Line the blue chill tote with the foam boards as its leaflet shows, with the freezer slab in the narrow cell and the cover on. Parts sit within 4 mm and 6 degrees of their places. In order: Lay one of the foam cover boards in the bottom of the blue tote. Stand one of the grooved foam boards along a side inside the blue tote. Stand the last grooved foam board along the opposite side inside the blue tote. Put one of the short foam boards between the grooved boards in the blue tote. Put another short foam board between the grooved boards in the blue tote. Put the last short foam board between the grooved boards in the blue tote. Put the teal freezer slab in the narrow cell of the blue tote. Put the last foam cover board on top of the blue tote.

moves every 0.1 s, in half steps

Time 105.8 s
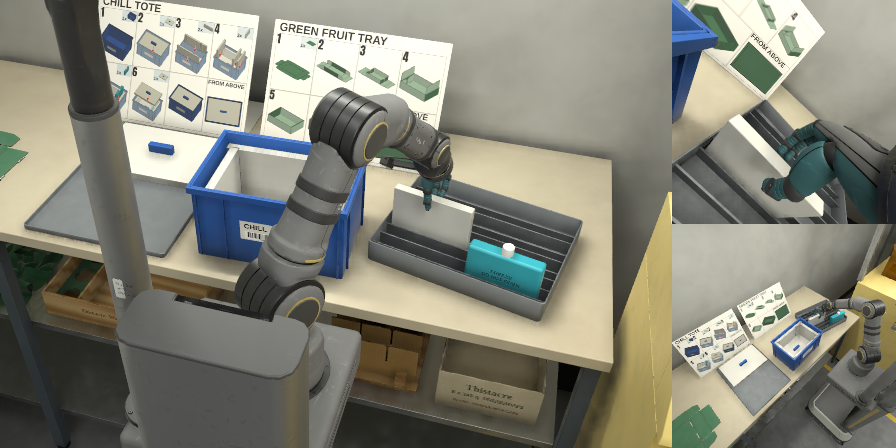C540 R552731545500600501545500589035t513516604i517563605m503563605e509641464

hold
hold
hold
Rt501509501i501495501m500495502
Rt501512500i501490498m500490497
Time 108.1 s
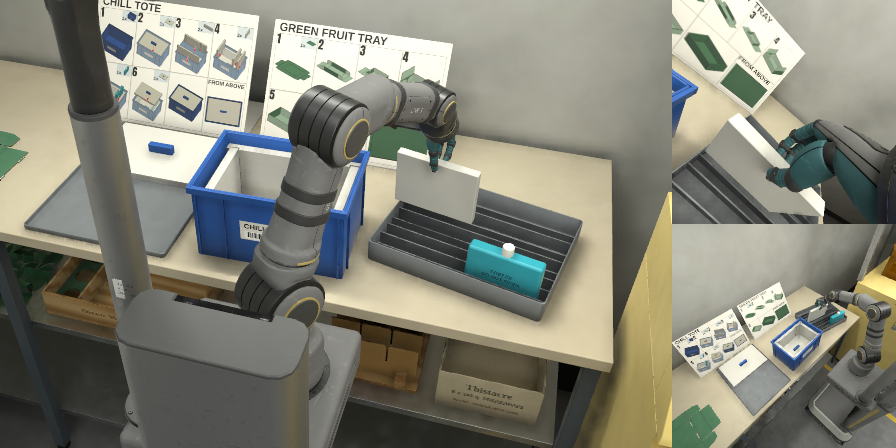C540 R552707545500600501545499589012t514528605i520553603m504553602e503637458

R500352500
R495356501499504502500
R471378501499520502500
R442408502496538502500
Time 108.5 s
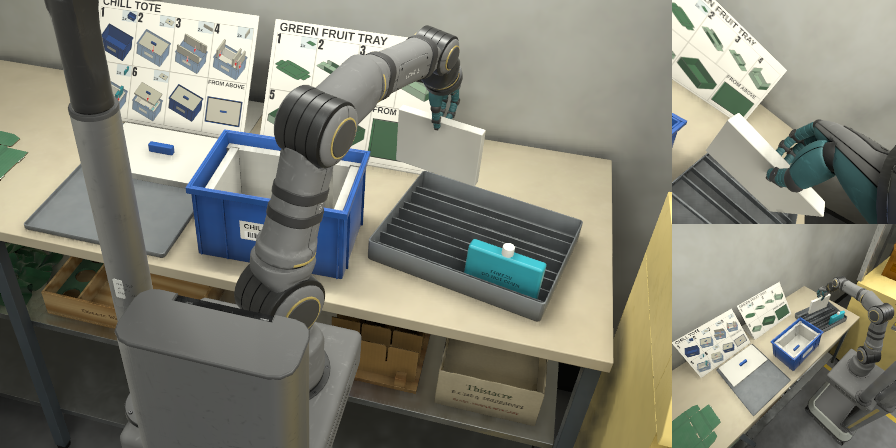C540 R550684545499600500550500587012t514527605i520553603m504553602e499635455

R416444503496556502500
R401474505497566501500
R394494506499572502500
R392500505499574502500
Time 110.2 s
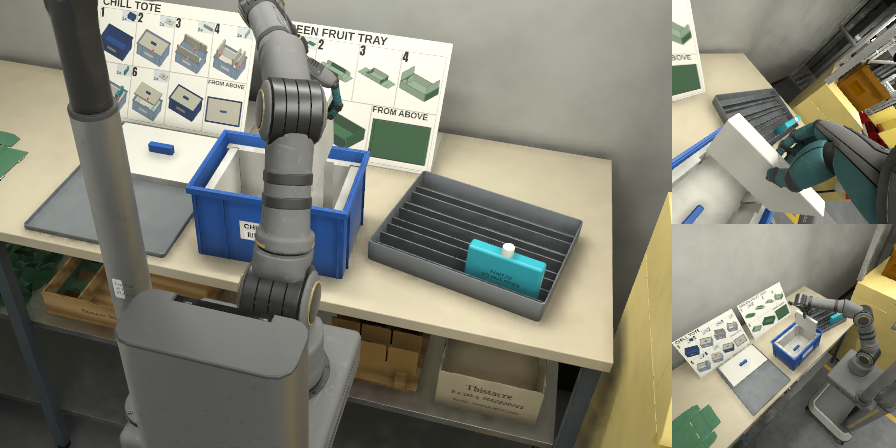C540 R496685546494600502598506480012t514527605i520553603m504553602e490640471

hold
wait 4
R504510500499502502500
R506522501500502504500
R507538500
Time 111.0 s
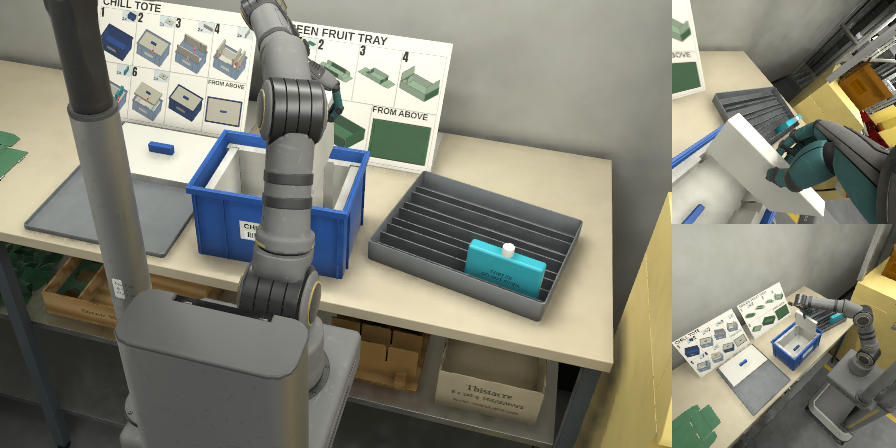C540 R496687546493600501598507479012t514527605i520553603m504553602e490640471

R505546499500502504500
R503548499
R503546499501502503500
R503542499
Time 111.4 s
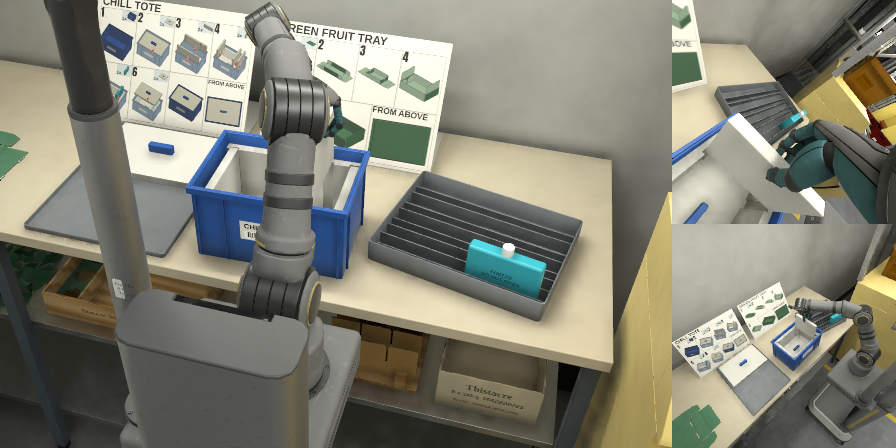C540 R496695546492600501597508479012t514527605i520553603m504553602e490640472

R503542499
R502556501
R502576501
R502590501
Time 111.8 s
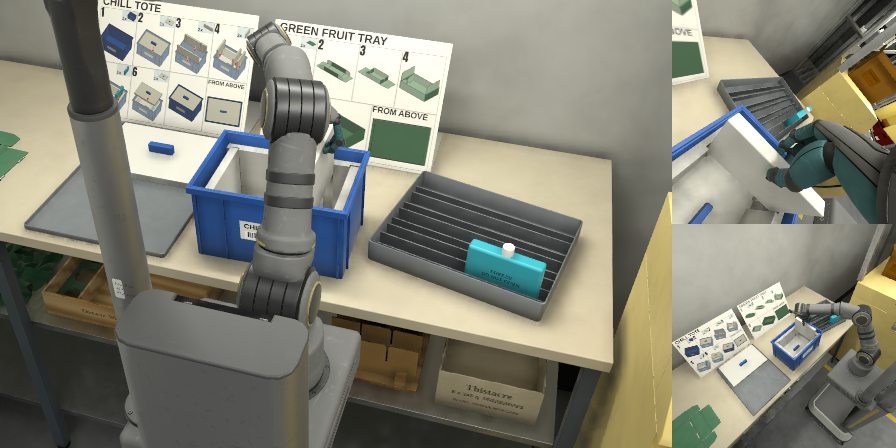C540 R496705546491600502597509478012t514527605i520553603m504553602e491641473

R503598499
R503598499
R501594498
R500576500e510516525
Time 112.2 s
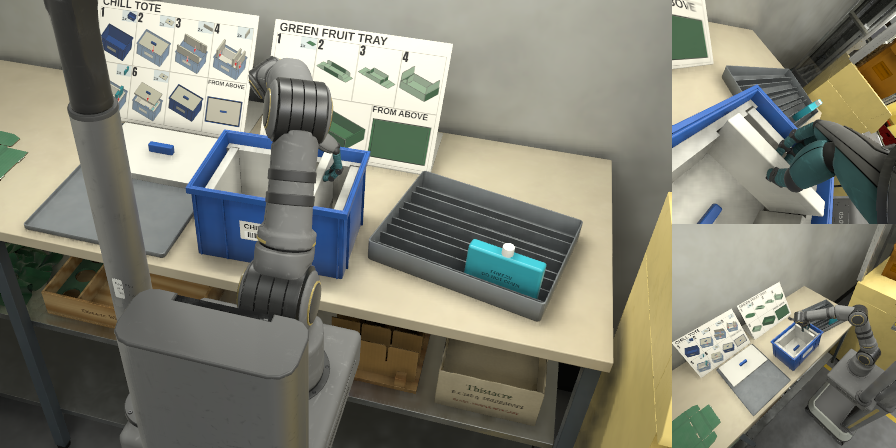C540 R496721546491600501597509478012t514527605i520552603m504553602e491643476

R500554500
R502534501
R503522499
hold
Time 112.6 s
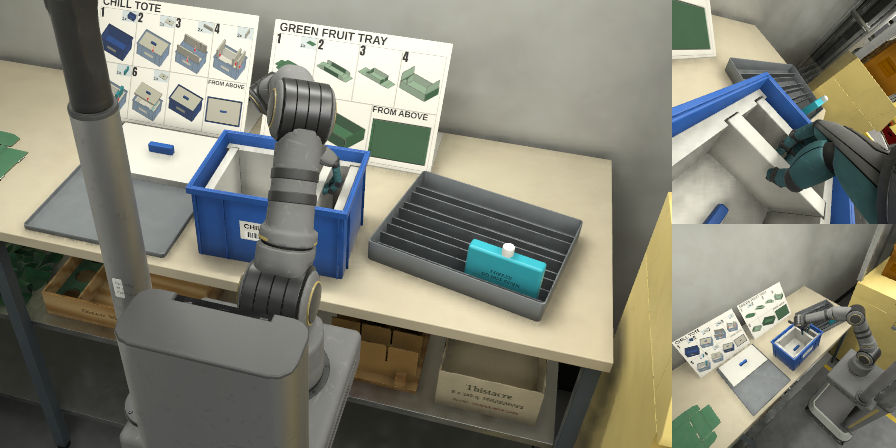C540 R496727546491600502597509478012t514527605i520552603m504553602e493645479

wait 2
Rt501515495i499494498m500494497
Rt500505498i500498499m500498499
Rt500499500i500501500m500501500
Rt500499500i500501500m500501500
Rt500499500i500502500m500502500
Rt500498500i500503500m500503500
Rt500493500i500507501m500507501
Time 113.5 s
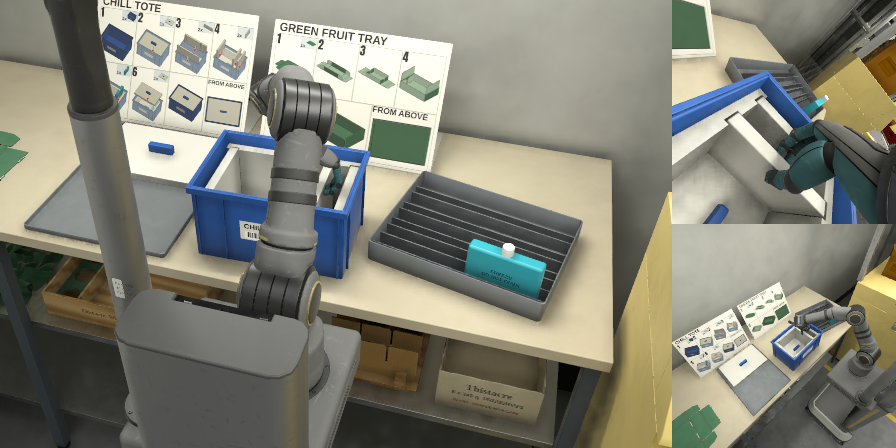C540 R497727546491600502597509478018t514525605i520555603m504555602e493645479

Rt499487500i499512502m500511502
Rt499490500
Ri498505501m500505502
hold
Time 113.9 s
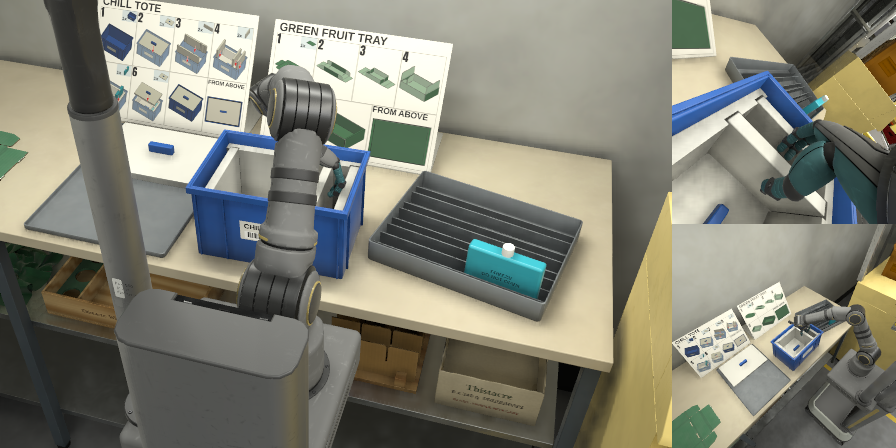C540 R496727546491600502597509478039t513514605i519566605m504565604e493645479

hold
Rm500501501
hold
R502498501
R500488500m500501500
R501472498
R503436499
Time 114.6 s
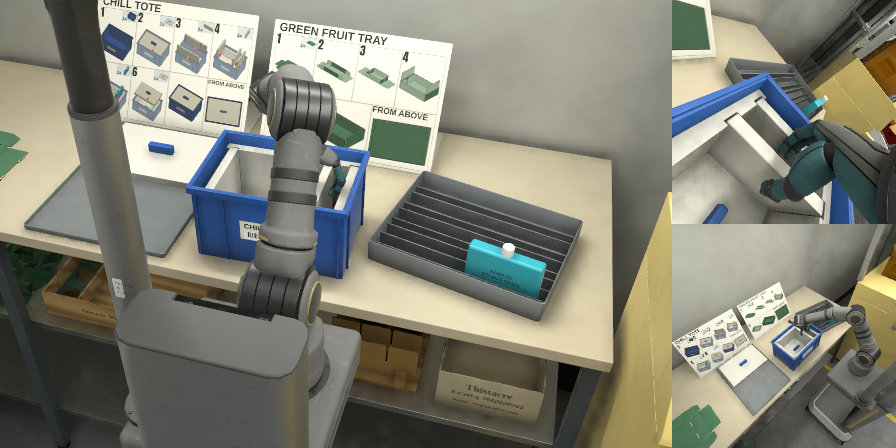C540 R496725546491600502597509478040t513513605i518566605m504566606e493644479

R509404496
R543400484498504499500
R581416467498506499500
R620450453498510496500
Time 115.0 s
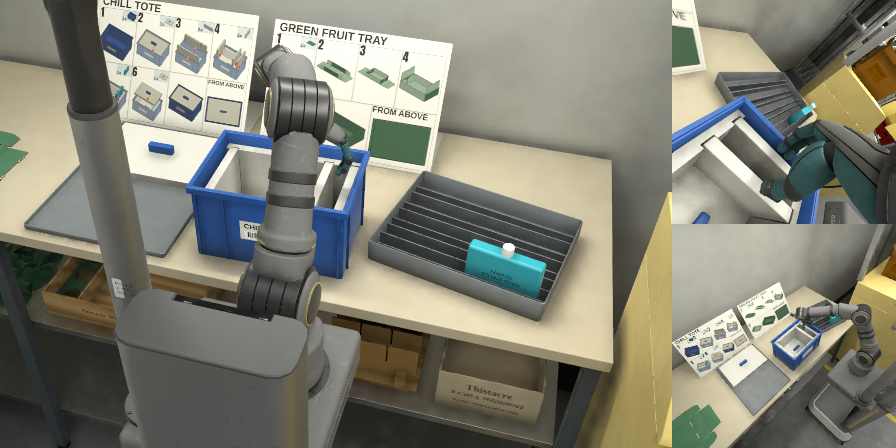C540 R502711544492600502597508477040t513513605i518566605m504566606e492640472

R641476445498512496500
R651492440499512495500
R654496439499512495500
R655498437499514495500
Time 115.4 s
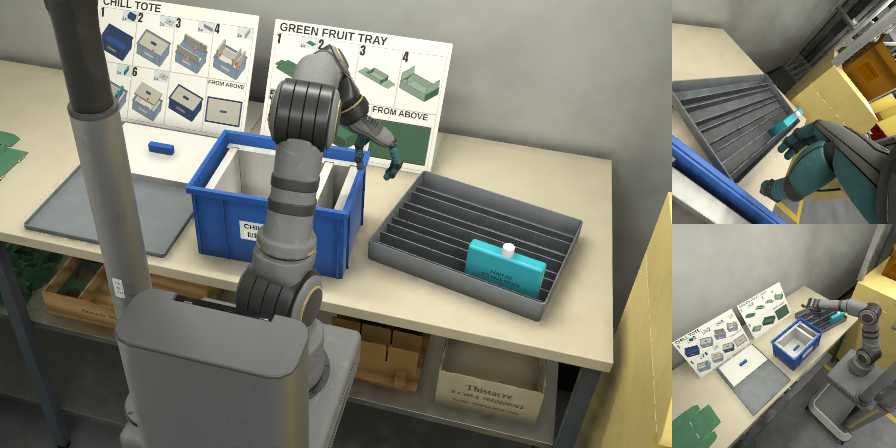C540 R525708535494600501595506471040t513513605i518566605m504566606e495637464

R655500437498514496500
R655500437498514496500
R654500439499512495500
R654500439499512495500
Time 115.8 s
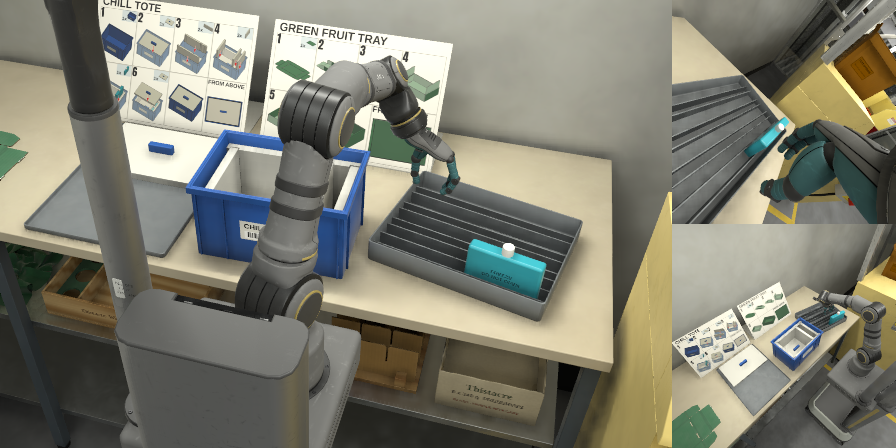C540 R551708525496600501593504463040t513513605i518566605m504566606e499637462

R652500438499512495500e547512500
R650510439499512495500e553518504
R639522444499512495500
R606554457
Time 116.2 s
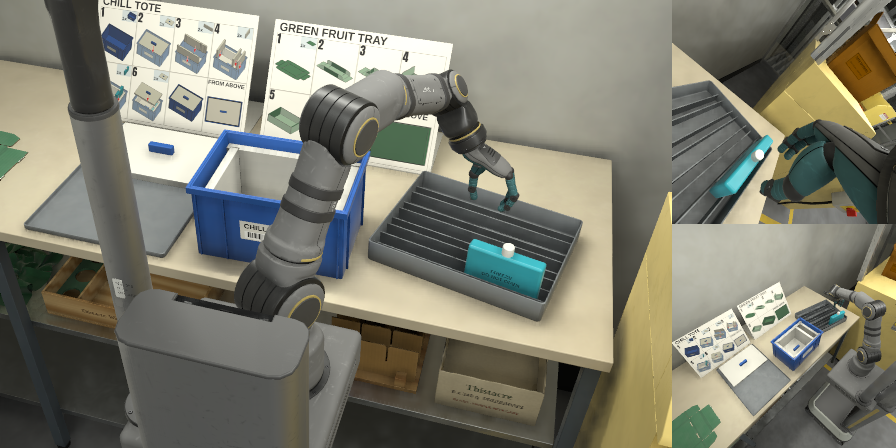C540 R576709515499600500590501457040t513513605i518566605m504566606e507640463

R568582473499506497500
R533590487
R512576496
R503548499
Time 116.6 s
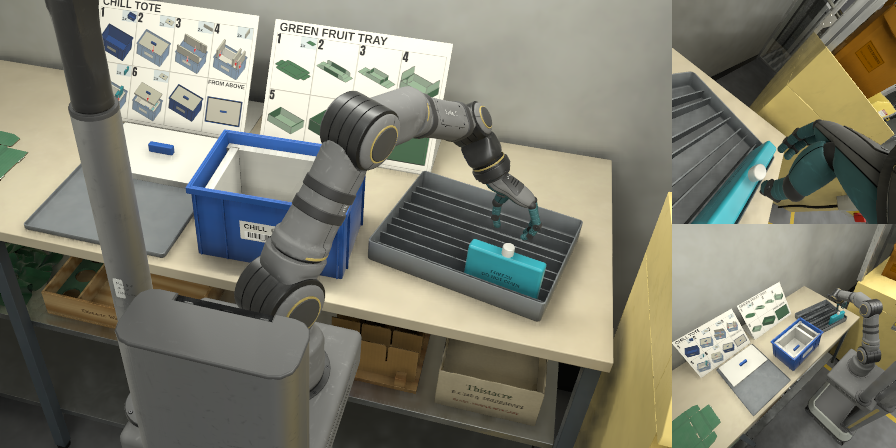C540 R584722512499600499589500455040t513513605i518566605m504566606e513644467

hold
hold
hold
hold
hold
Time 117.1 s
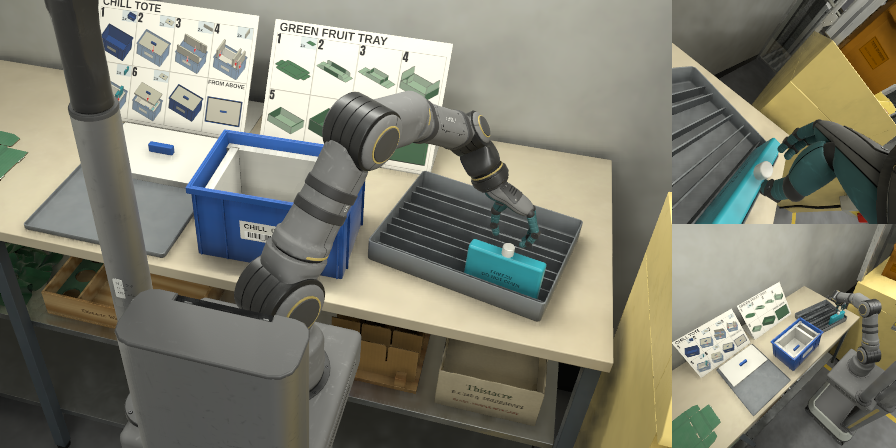C540 R584725512500600500589500455040t513513605i518566605m504566606e514644467

hold
R499500502
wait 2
R499516502
R499530502501502498500
R499540502
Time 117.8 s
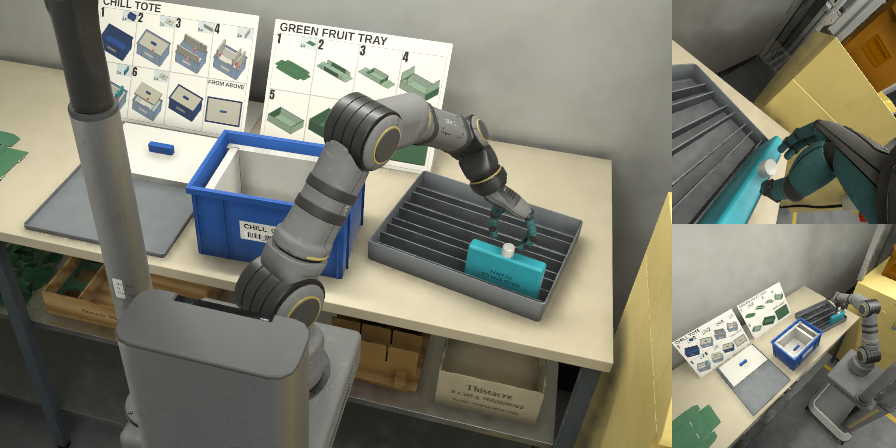C540 R584728512500600500589500454040t513513605i518566605m504566606e514645468

R499538502
R499528502
R500516500
hold
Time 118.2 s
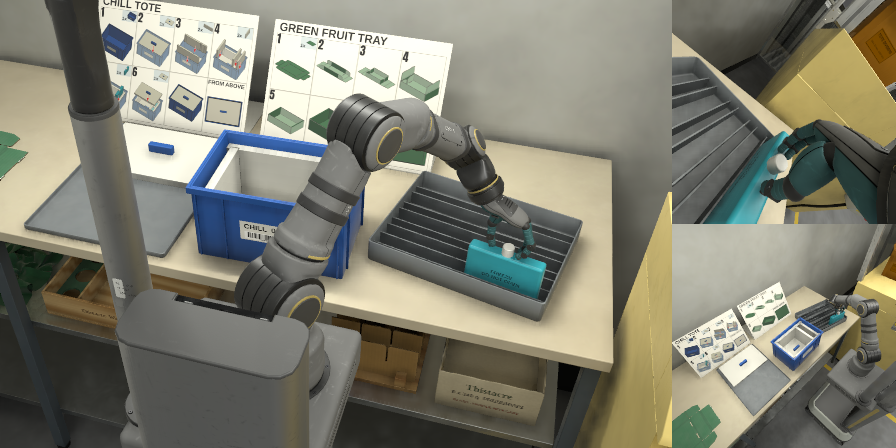C540 R584732512500600500589500454040t513513605i518566605m504566606e515646470

hold
hold
Rt502515500i500491501m500490500
Rt503523497i501487498m500487497
Rt503524496i500484497m500485495
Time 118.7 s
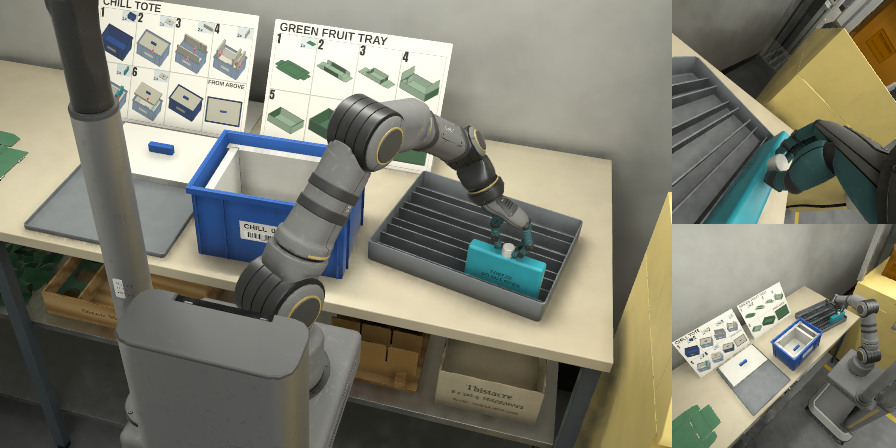C540 R584732512500600500589500454017t515527604i519557605m503556604e515646470

Rt503524493i500484495m500485493
Rt503525491i499485495m500486493
Rt502526489m501486493
Rt501527488i498485494
hold
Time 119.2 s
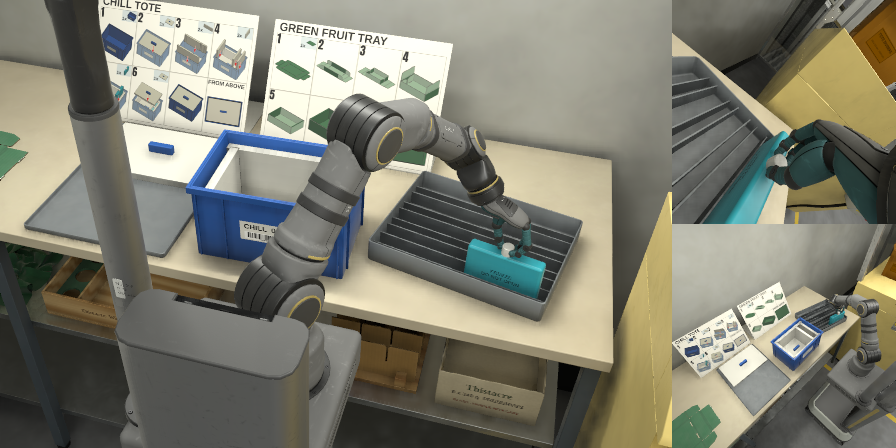C540 R584732512500600500589500454012t516529605i520555605m503553603e515646470

hold
R500488500
R500476500
R502454501
